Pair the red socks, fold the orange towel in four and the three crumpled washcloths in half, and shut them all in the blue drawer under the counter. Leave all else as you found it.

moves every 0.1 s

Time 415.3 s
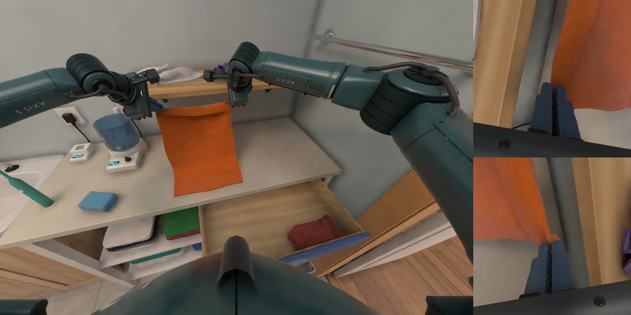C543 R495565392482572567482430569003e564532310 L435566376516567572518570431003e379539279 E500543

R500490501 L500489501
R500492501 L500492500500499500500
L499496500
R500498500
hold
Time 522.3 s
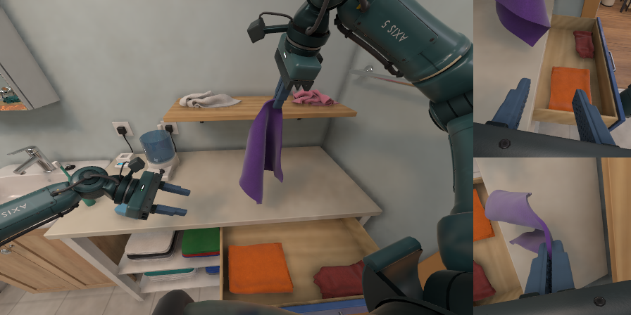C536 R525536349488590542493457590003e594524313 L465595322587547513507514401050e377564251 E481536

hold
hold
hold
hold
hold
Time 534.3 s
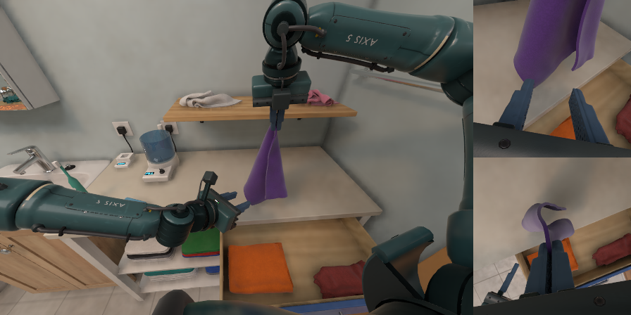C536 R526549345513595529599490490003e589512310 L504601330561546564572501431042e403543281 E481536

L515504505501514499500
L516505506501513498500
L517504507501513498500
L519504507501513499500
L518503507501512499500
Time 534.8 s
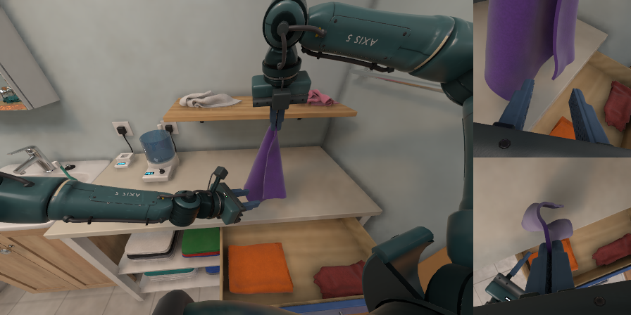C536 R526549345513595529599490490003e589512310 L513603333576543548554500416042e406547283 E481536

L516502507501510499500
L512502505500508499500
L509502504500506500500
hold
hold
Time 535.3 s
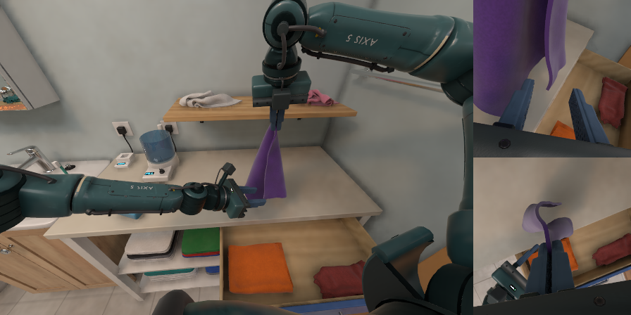C536 R526549345513595529599490490003e589512310 L518604335581542540544500410042e411549285 E481536

hold
hold
L504501501
L507502503
L511504504
L512506506
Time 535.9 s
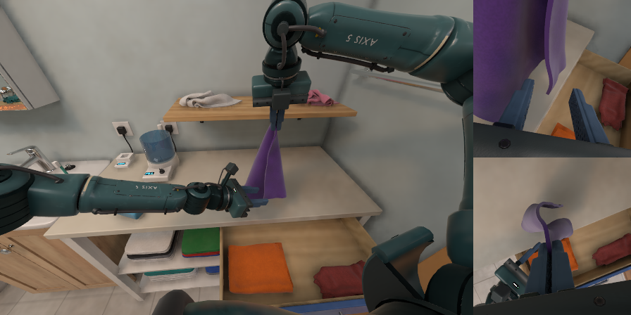C536 R526549345513595529599490490003e589512310 L520605336581542540544500410042e413549286 E481536

L514507506
L514506506
L513505505500500499500
L510504504
L507503504
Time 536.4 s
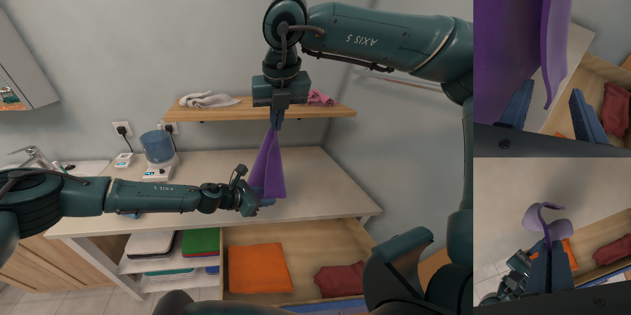C536 R526549345513595529599490490003e589512310 L527608339582542540544500410042e420553288 E481536

L505502503
L503502501
hold
hold
hold
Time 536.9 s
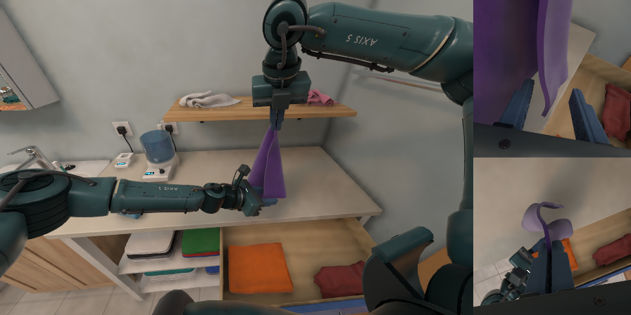C536 R526549345513595529599490490003e589512310 L528609340582542540544500410042e421554289 E481536

hold
L500500500500500500491
hold
hold
L500500500500500500491
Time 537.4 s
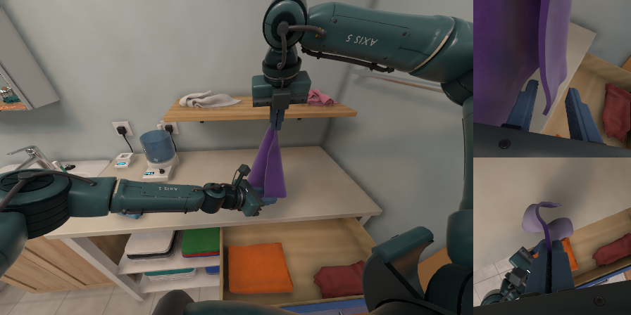C536 R526549345513595529599490490003e589512310 L528609340582542540544500410033e421554289 E481536

hold
L500500500500500500491
hold
L500500500500500500493
hold
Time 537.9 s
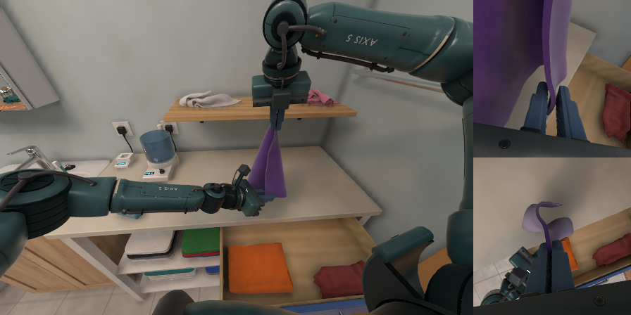C536 R526549345513595529599490490003e589512310 L528609340582542540544500410008e421554289 E481536

L500500500500500500497
hold
L500500500500500500497
hold
hold
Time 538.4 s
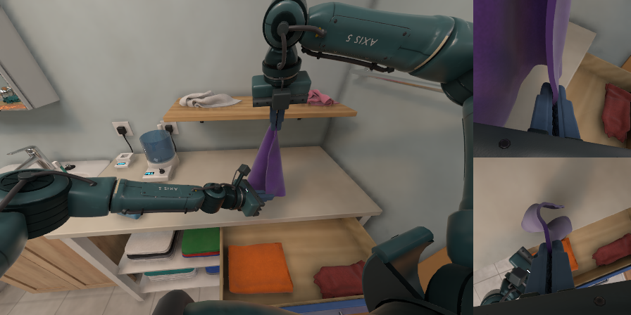C536 R526549345513595529599490490003e589512310 L528609340582542540544500410003e421554289 E481536

hold
hold
hold
hold
hold
hold
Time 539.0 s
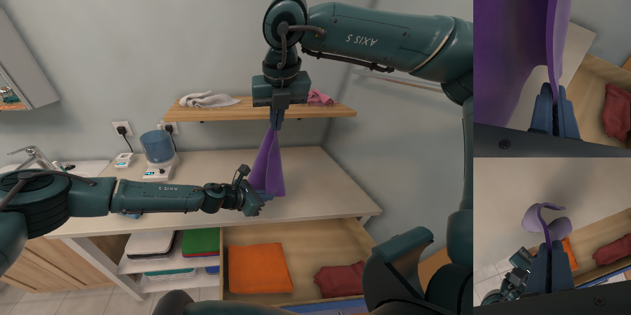C536 R526549345513595529599490490003e589512310 L528609340582542540544500410003e421554289 E481536

hold
hold
hold
hold
hold
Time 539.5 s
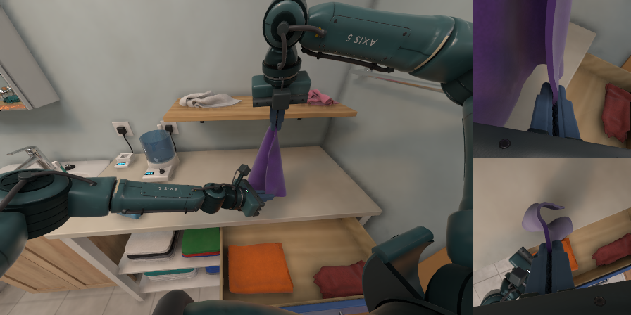C536 R526549345513595529599490490003e589512310 L528609340582542540544500410003e421554289 E481536

hold
hold
hold
hold
hold
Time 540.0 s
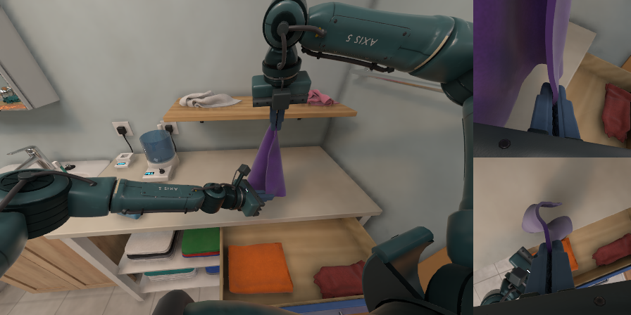C536 R526549345513595529599490490003e589512310 L528609340582542540544500410003e421554289 E481536

hold
hold
hold
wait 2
Le502495501
hold
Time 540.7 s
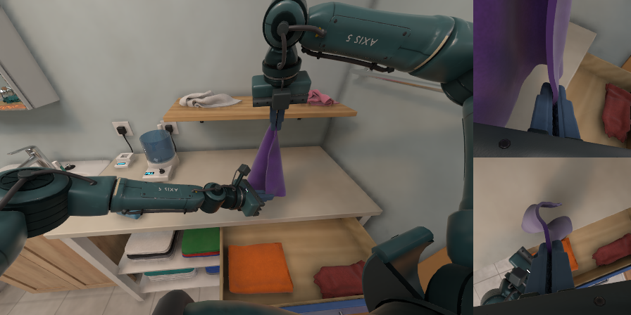C536 R526549345513595529599490490003e589512310 L528609340582541540544500410003e422553289 E481536

L500500500500500501500
Le505492502
Le506488502
L500501500
L499501500499499500500e505491502
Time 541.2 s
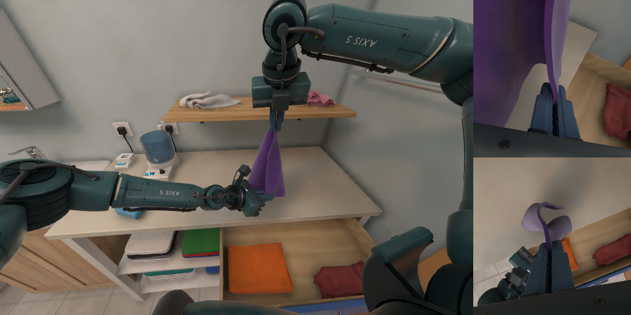C536 R526550345513595529599490490003e589513310 L528609340581542540544500410003e423550290 E481536

Le507489502
Le508487502
L500500500e511484502
R501500500500500501500 L498499500500501501500e507486501
R505498499500498502500 L495498499499503503500e492500498
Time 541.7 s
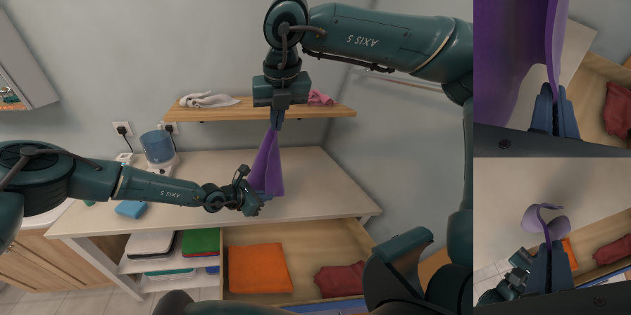C536 R526550345512595529599490491003e589513310 L528609339581543539543500410003e427543290 E481536

R508496498501496503500 L490496497498505505500
R512495497501494504500e509504495 L485494496497508507500e467531491
R514495498500493505500e521511490 L482490495497509508500e467534489
R515497499500492505500 L480489495497509509500
R516498500500491505500 L483488493497509509500
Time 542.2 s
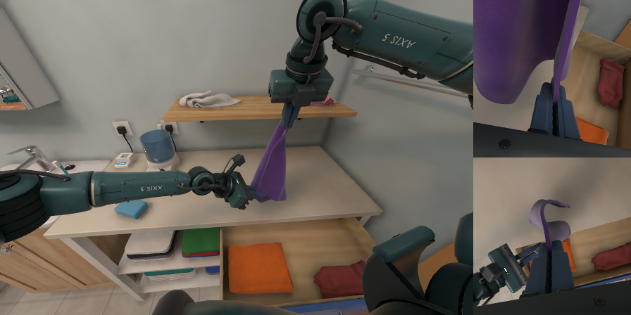C536 R533547344501595531600498503003e598517306 L520604337579555526530501405003e414553286 E481536

R517498501499490505500 L485485492498505509500
R517501502498490505500 L485484490499501510500
R517503504498490505500 L485482488499498510500
R517504505498490504500 L486480487500496510500
R517505506497490504500 L487480485500495510500
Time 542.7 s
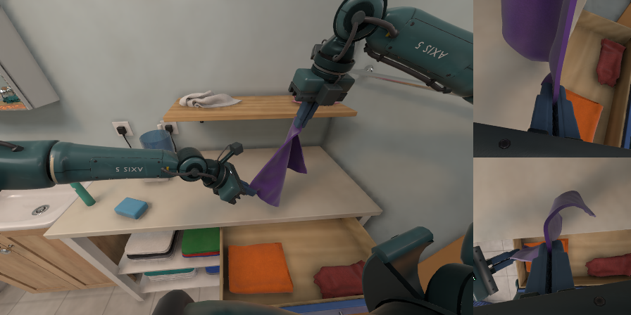C536 R541548346488596527598506521003e608525301 L512595332568569526531505405003e411536284 E481536

R516506506497490504500 L489480484500495510500
R515506506497489504500 L490479484500495510500
R513506505498489503500 L491480486500495510500
R511507504498491502500 L492482488499495511500
R509508504498493500500 L494484490498494512500
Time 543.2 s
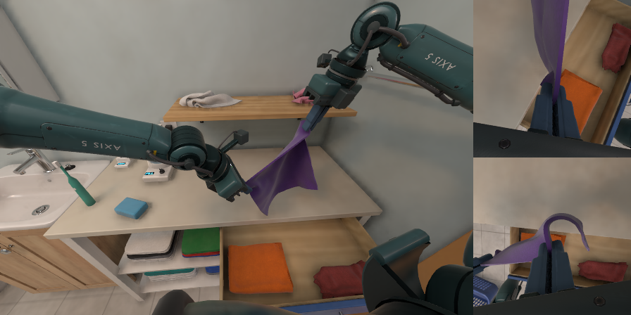C536 R548552349478596519592513537003e612531297 L507585324552580531539510408003e415513278 E481536

R509509504498494498500 L495484491497494512500
R509511503498495497500 L496484491496494512500e517476491
R509512503498495497500 L496485492496494511500e517479492
R509512503499495496500 L496486492496494511500
R509514503499496496500 L495486493496494512500
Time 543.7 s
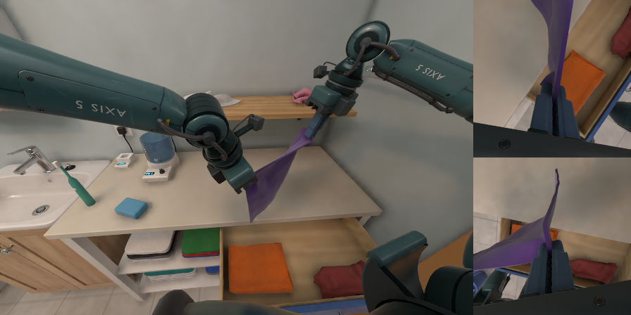C536 R551558350480597513588512546003e613533297 L506577320531590530546513412003e424501274 E481536

R508515503499496496500 L494487493496494512500
R508516503499496496500 L494488493495494512500
R507515503499496495500 L495489494495494511500
R507514503500496495500 L495490496496494510500
R506513503500497496500 L494493497497495508500
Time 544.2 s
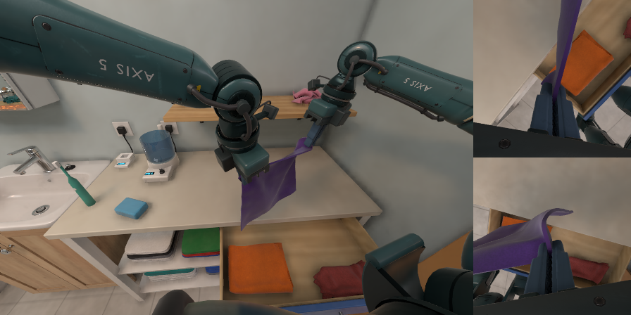C536 R553566350483598508585510552003e613535297 L505570318511596526552516416003e433496272 E481536

R506511503501498496500 L494494497498497506500
R506507503501499496500 L495497497498498505500
hold
hold
hold
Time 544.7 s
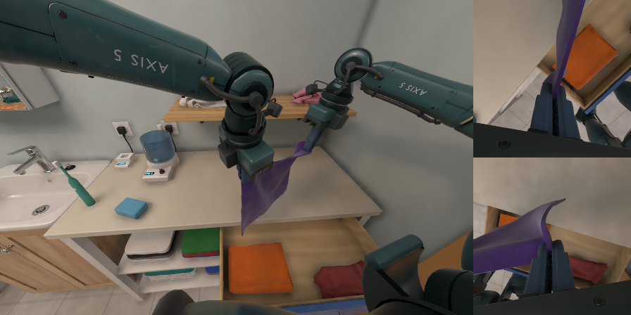C536 R553568350484598507584510554004e613536297 L504570318505597524553518417003e437495271 E481536

hold
hold
hold
hold
hold
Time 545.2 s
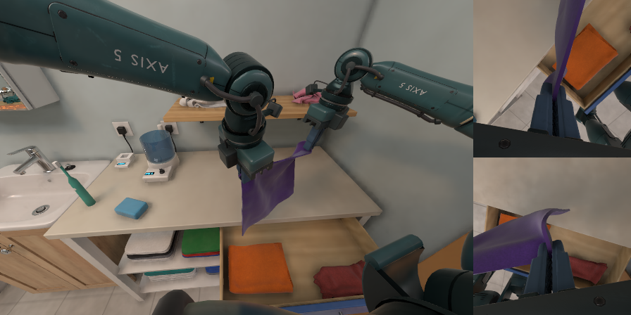C536 R553568350484598507584510554004e613536297 L504570318505597524553518417003e437495271 E481536

hold
hold
hold
hold
hold
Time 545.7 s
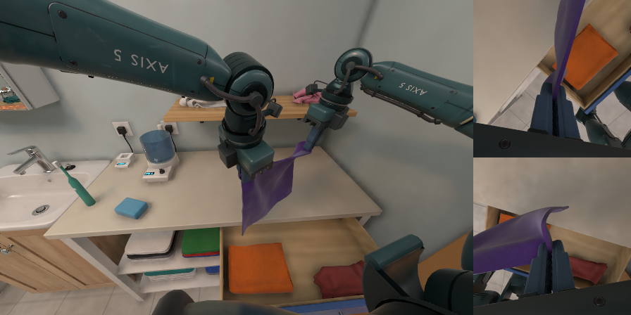C536 R553568350484598507584510554004e613536297 L504570318505597524553518417003e437495271 E481536

hold
hold
hold
hold
hold
hold
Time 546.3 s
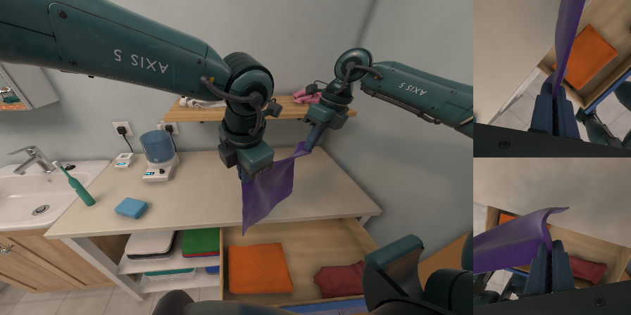C536 R553568350484598507584510554004e613536297 L504570318505597524553518417003e437495271 E481536

hold
hold
hold
hold
hold
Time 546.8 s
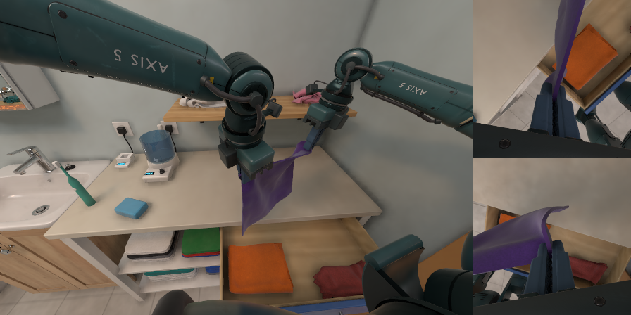C536 R553568350484598507584510554004e613536297 L504570318505597524553518417003e437495271 E481536

hold
hold
hold
hold
hold
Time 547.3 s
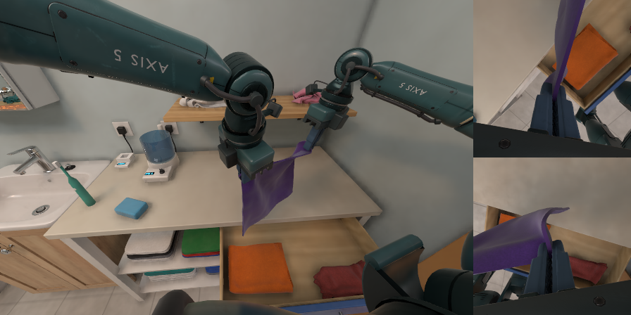C536 R553568350484598507584510554004e613536297 L504570318505597524553518417003e437495271 E481536

hold
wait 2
R504502503 L496499498
R503502502 L497499499
hold
hold
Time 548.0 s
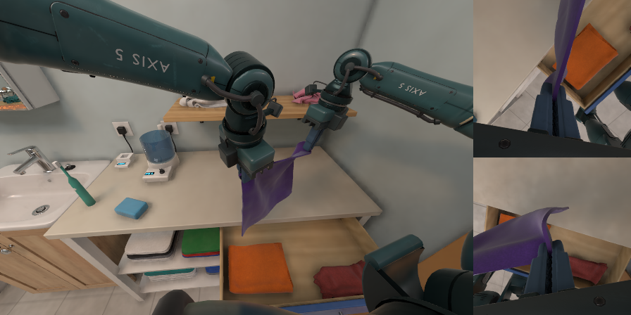C536 R552568349484599507584510554003e613536298 L504569318505597524553518417003e437495271 E481536

hold
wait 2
B500500494
B500500482
B500500466
B500500452
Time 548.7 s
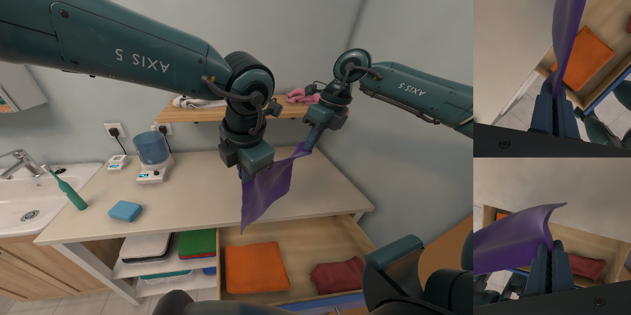C536 R553568349485599507584509554003e613536297 L504569318505597524553518417003e437495271 E481536

B500500440
B500500431
B500500426
B500500425
B500500428
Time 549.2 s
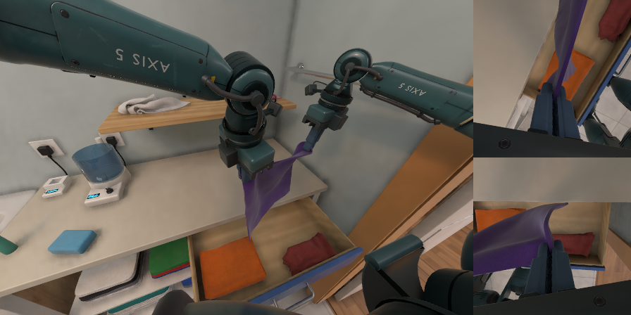C536 R553568349484599507584510554003e613536297 L504569318505597524554518417003e437495271 E481536

B500500434
B500500442
B500500454
B500500469
B500500485
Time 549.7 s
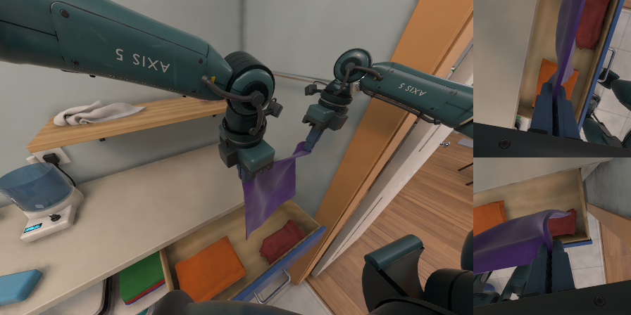C536 R552568349484599507584510554003e613536298 L504569318505597524554518418003e437495271 E481536

hold
hold
hold
hold
R500500500500500500500 L500500500500500500500
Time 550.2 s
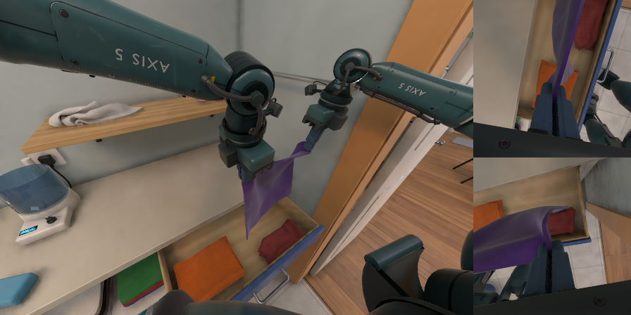C536 R553568349485599507584509554003e613536298 L504569318505597524554518418003e437495271 E481536

hold
hold
hold
hold
hold
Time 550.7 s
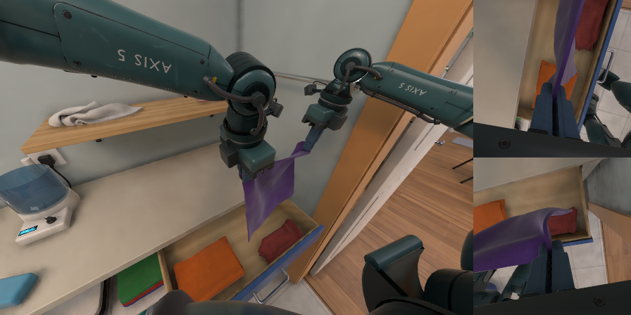C536 R552568349483598506583511555003e613536298 L505569318505597525554518418003e438495271 E481536

hold
hold
hold
hold
hold
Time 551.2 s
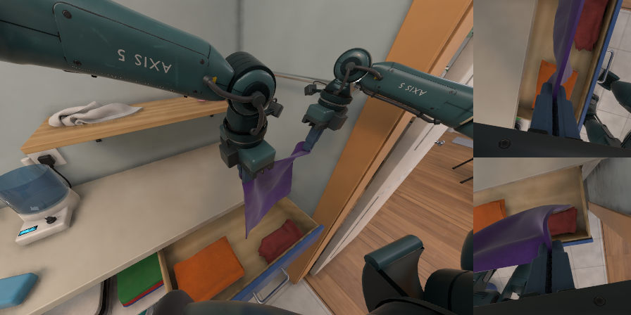C536 R552568349483598506583511555003e613536298 L505569318505597525554518418003e438495271 E481536

hold
hold
hold
hold
hold
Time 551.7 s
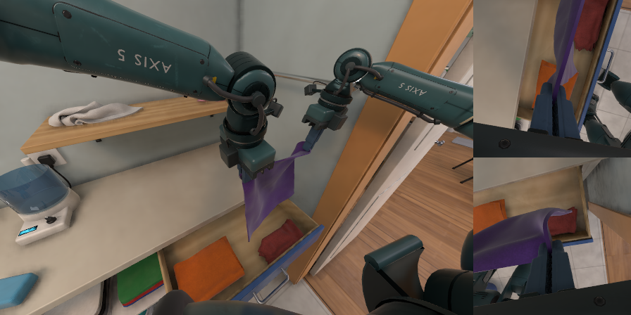C536 R552568349483598506583511555003e613536298 L505569318505597525554518418003e438495271 E481536

hold
hold
hold
hold
hold
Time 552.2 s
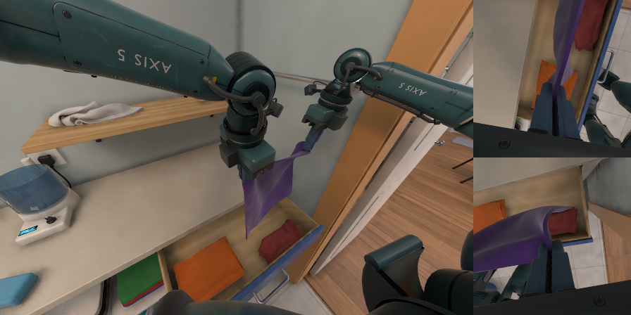C536 R552568349483598506583511555003e613536298 L505569318505597525554518418003e438495271 E481536

hold
hold
hold
hold
hold
